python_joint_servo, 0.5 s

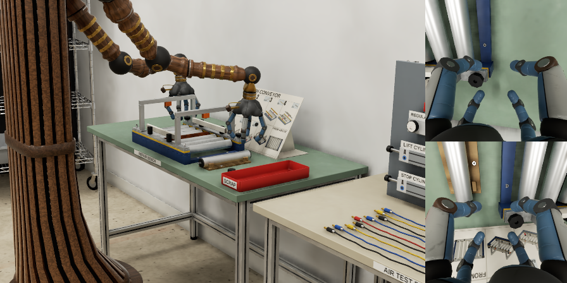R joints -32 45 74 65 -37 -87 -74, 754 -231 891, -1 12 -99, 71 70 8, 88, tips 0 -54 179, 54 0 178, 0 53 179, -53 0 179. L joints -10 34 34 63 -12 -94 -64, 755 307 891, -1 -12 -99, -71 70 -8, 87, tips 0 53 179, 53 0 179, 0 -53 178, -53 0 179. Torso joints 581. Base. Camera -933 -2466 1568, 54 80 -24, 83 -56 0
right.servo_j([-0.567, 0.794, 1.283, 1.129, -0.649, -1.513, -1.289])
right.gripper.move(0.088)
right.move_thumb(0.000, -0.054, 0.179)
right.move_index(0.054, 0.000, 0.178)
right.move_middle(0.000, 0.053, 0.179)
right.move_ring(-0.053, 0.000, 0.179)
left.servo_j([-0.180, 0.587, 0.594, 1.093, -0.202, -1.638, -1.120])
left.gripper.move(0.087)
left.move_thumb(0.000, 0.053, 0.179)
left.move_index(0.053, 0.000, 0.179)
left.move_middle(0.000, -0.053, 0.178)
left.move_ring(-0.053, 0.000, 0.179)
torso.move(0.581)
base.move(0.000, 0.000, 0.000)

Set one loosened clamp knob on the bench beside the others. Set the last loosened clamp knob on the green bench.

right.servo_j([-0.649, 0.802, 1.307, 1.152, -0.662, -1.509, -1.213])
right.gripper.move(0.073)
right.move_thumb(0.000, -0.047, 0.179)
right.move_index(0.047, 0.000, 0.178)
right.move_middle(0.000, 0.045, 0.179)
right.move_ring(-0.044, 0.000, 0.179)
left.servo_j([-0.232, 0.555, 0.548, 1.141, -0.161, -1.653, -1.222])
left.gripper.move(0.073)
left.move_thumb(0.000, 0.045, 0.179)
left.move_index(0.046, 0.000, 0.179)
left.move_middle(0.000, -0.046, 0.178)
left.move_ring(-0.044, 0.000, 0.179)
